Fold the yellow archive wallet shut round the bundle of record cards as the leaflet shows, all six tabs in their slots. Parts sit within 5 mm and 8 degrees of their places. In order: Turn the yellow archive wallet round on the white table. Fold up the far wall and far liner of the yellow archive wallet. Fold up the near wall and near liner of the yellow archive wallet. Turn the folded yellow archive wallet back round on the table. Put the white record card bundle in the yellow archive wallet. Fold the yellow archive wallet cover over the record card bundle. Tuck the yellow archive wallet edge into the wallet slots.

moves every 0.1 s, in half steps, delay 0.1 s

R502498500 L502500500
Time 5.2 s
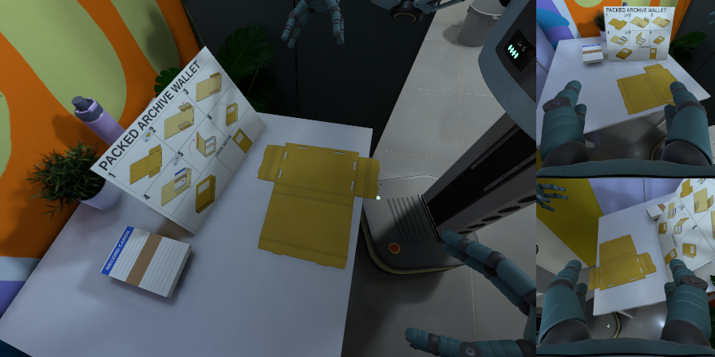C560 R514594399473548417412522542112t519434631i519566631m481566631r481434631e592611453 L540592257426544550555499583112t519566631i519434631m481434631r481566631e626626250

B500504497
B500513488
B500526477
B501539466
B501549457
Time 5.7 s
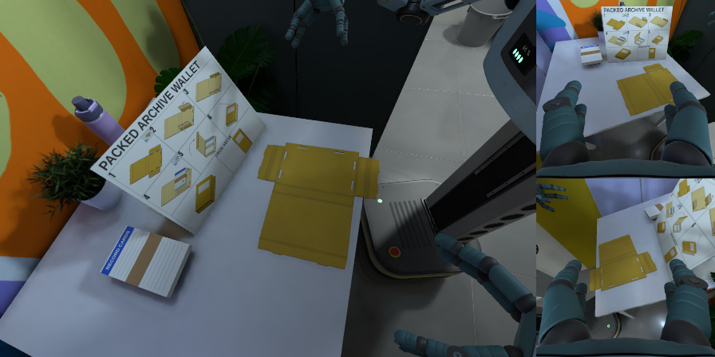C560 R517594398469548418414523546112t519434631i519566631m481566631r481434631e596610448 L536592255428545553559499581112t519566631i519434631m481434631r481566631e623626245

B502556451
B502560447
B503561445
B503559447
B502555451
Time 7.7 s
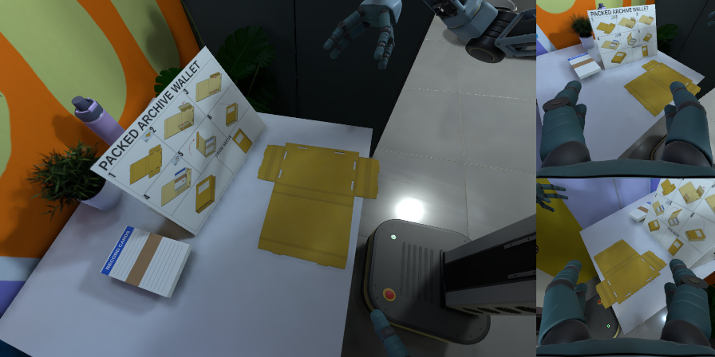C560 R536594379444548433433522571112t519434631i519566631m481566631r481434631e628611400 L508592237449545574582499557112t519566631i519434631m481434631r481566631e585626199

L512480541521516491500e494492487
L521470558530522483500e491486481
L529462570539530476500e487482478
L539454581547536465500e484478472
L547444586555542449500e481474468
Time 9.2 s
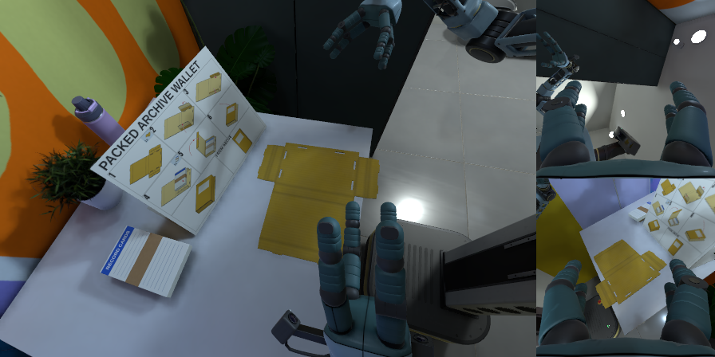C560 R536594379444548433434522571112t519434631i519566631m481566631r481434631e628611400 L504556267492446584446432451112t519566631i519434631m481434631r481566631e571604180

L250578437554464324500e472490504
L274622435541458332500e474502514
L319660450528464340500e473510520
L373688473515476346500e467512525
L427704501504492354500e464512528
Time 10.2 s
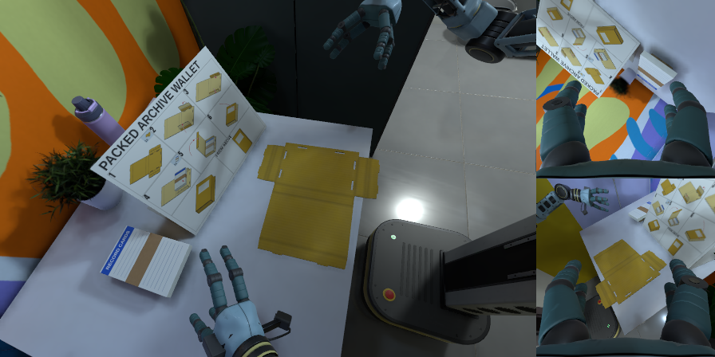C560 R536594379444548433434522571112t519434631i519566631m481566631r481434631e628611400 L462621262450552569475567430112t519566631i519434631m481434631r481566631e556602187

L611550526497560424500e457478521
L603520515502560435500e460474518
L592498506506554448500e464478518
L577484499508548458500e470480517
L560478495509540468500e476484514
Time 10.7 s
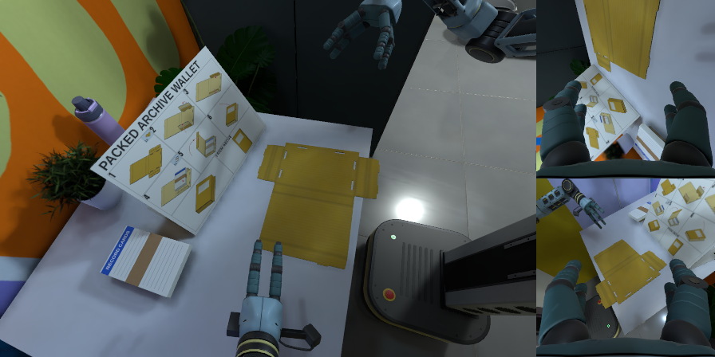C560 R536594379444548433434522571112t519434631i519566631m481566631r481434631e628611400 L483628266503563578482577438112t519566631i519434631m481434631r481566631e550599190

L544478495509530478500e479488511
L528484496506520487500e487492508
L516490496
hold
hold
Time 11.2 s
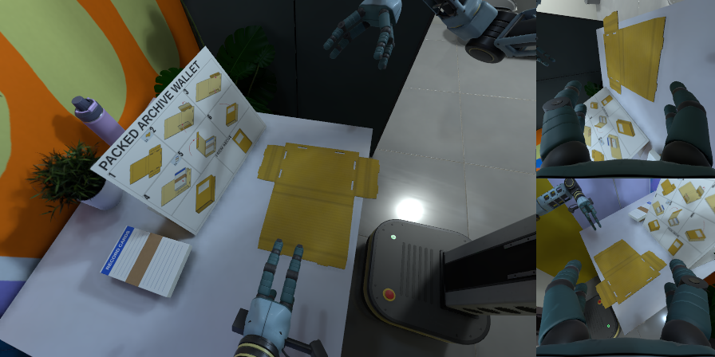C560 R536594379444548433433522571112t519434631i519566631m481566631r481434631e628611400 L490624265524558578482582445112t519566631i519434631m481434631r481566631e547596191

L502498500
hold
hold
hold
hold
L504498499
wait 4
R500498498498500500500
R497496490492504499500
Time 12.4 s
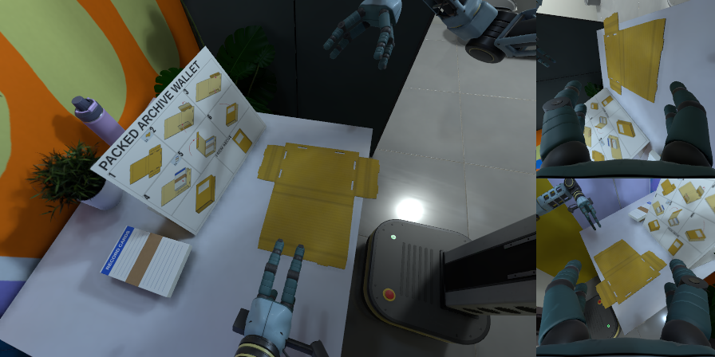C560 R536594379444548433433522571112t519434631i519566631m481566631r481434631e628611400 L491624265525558578482582445112t519566631i519434631m481434631r481566631e547596191

R489494481481508495500
R479488471470514490500e497508492
R469482458455520486500e497510490
R462476447441524483500e498516486
R459470439424526477500e495522481
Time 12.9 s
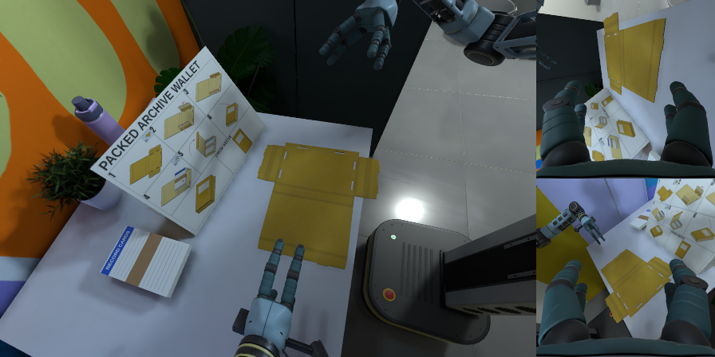C560 R531591372440536429444544570112t519434631i519566631m481566631r481434631e627613398 L491624265525558578482582445112t519566631i519434631m481434631r481566631e547596191

R454462434409528471500e494528475
R451452431393528463500e494530471
R451446431378524456500e493532467
R454440436363518448500e492534463
R457440446348512442500e493536456
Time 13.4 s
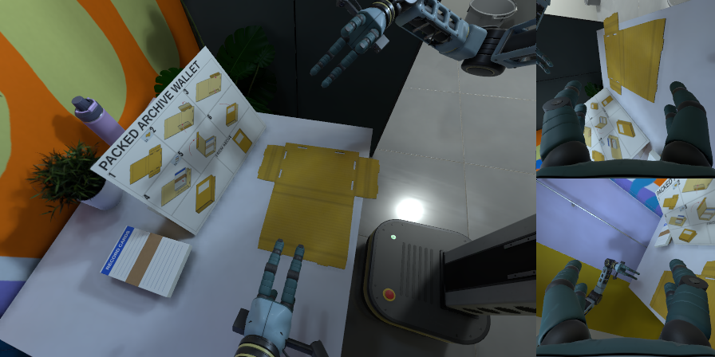C560 R521582359431501427470590530112t519434631i519566631m481566631r481434631e626617394 L491624265525558578482582445112t519566631i519434631m481434631r481566631e547596191

R459442458335504436500e495538452
R463448469322496434500
R467460483312486433500
R471478494302478435500
R474500504297472440500
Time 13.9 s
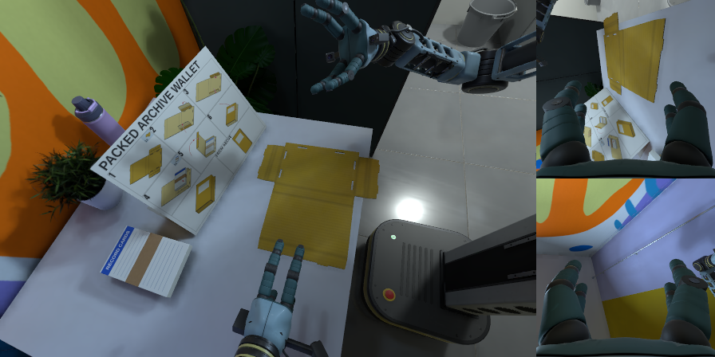C560 R512570352421458455513560421112t519434631i519566631m481566631r481434631e625624385 L491624265525558578482582445112t519566631i519434631m481434631r481566631e547596191

R477524508291470444500e494536434
R484550504290470451500e494532436
R494570499291474457500e497526442
R504588489294482464500e497524440
R515604478301490467500e497520442
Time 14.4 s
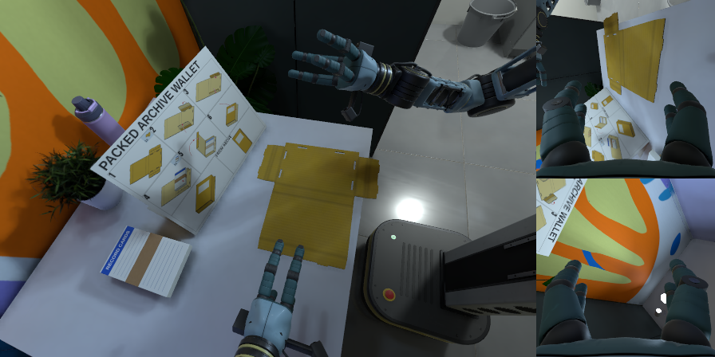C560 R507578354408462507528421445112t519434631i519566631m481566631r481434631e624631373 L491624265525558578482582445112t519566631i519434631m481434631r481566631e547596191

R525614464309498470500e498516444
R537616452322508472500e498514446
R548614442336516472500e498512448
R559604435352524472500e497510450
R565594432368528471500e497508454
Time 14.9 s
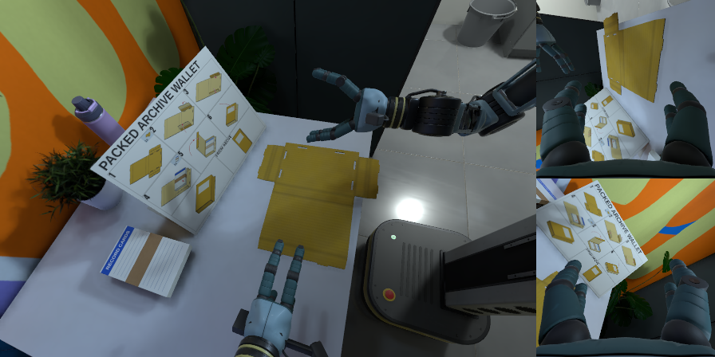C560 R515605344406516530512432572112t519434631i519566631m481566631r481434631e625635359 L491624265525558578482582445112t519566631i519434631m481434631r481566631e547596191

R569580433384532471500e498506458
R568568439403532472500e496504462
R565554446419530474500e497502468
R558544453436528477500e496502472
R547530465453524481500e497500478
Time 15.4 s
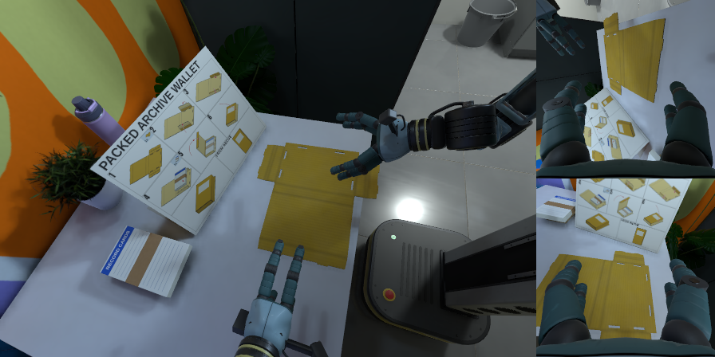C560 R527619332417550525522488597112t519434631i519566631m481566631r481434631e625636352 L491624265525558578482582445112t519566631i519434631m481434631r481566631e547596191

R535520475468518487500e495500482
R522512487480510491500e497500490
R511506494
hold
hold
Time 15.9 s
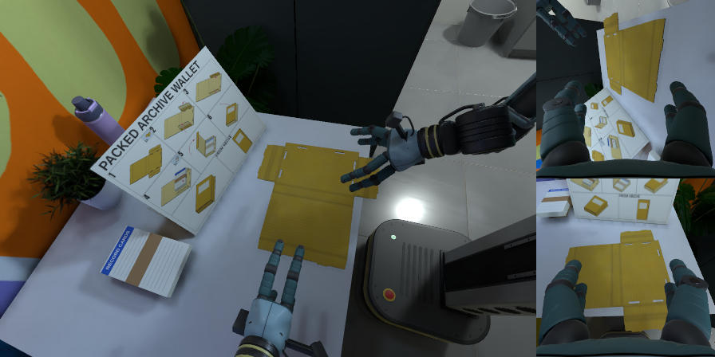C560 R533623327424561522531504595112t519434631i519566631m481566631r481434631e625636349 L491624265525558578482582445112t519566631i519434631m481434631r481566631e547596191

hold
hold
hold
R505498503
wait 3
R514530514499498496500t500502500i500498500m500498500r500502500
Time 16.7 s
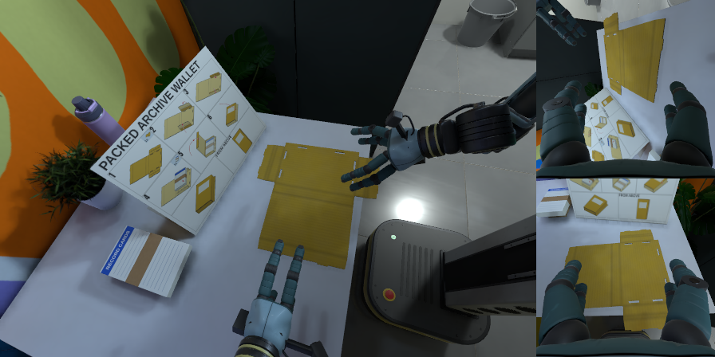C560 R533623327424561522531504595112t519434631i519566631m481566631r481434631e625636349 L491624265525558578482582445112t519566631i519434631m481434631r481566631e547596191

R528560528501498492500t500504501i500494502m500494502r500506502
R538584539500496490500t500515504i500478505m500478505r500522505
R543590542500496488500t500504501i500493502m500493502r500507502e576486559
R543592542502494488500t500514502i500478503m500478503r500522503e570480562
R540588538502494488500t500499499i500500499m500500499r500500499e561478558
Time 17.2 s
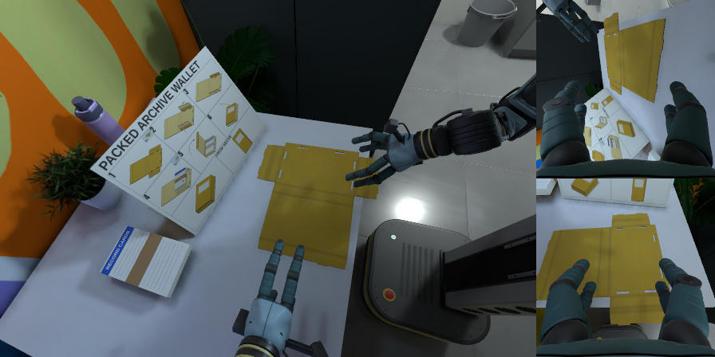C560 R539637333427566521529502596094t519443634i519553635m481553635r481447635e636635357 L491624265525558578482582445112t519566631i519434631m481434631r481566631e547596191

R528562528500496490500t500510501i500485501m500485501r500515501
R517532516t500490497i500515496m500515496r500485496
R507510507
hold
hold
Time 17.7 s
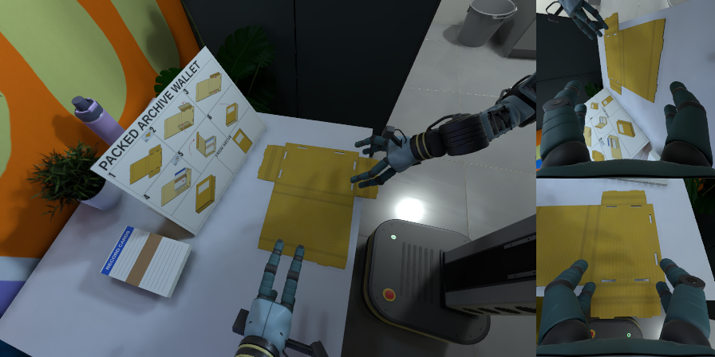C560 R543647338431569519527500596100t519440632i519557633m481557633r481443633e644632364 L491624265525558578482582445112t519566631i519434631m481434631r481566631e547596191

hold
R504528497
R505552495500498500500
R505560495
R504548497
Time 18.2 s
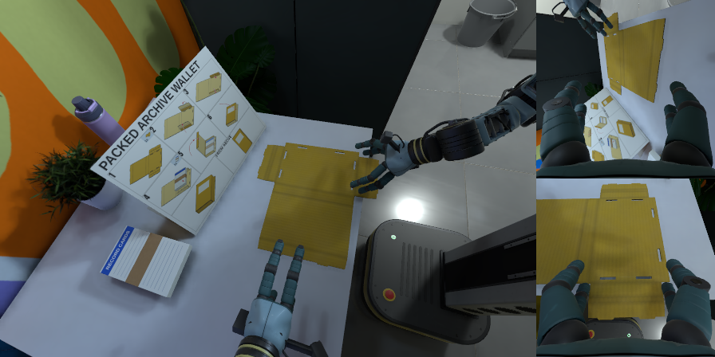C560 R543652337431570519527500596107t519438631i519561631m481561631r481439631e645632364 L491624265525558578482582445112t519566631i519434631m481434631r481566631e547596191

R504532499
R502520502
R503512504500492500500e501492522
R503512508500484500500
R502510514500472498500
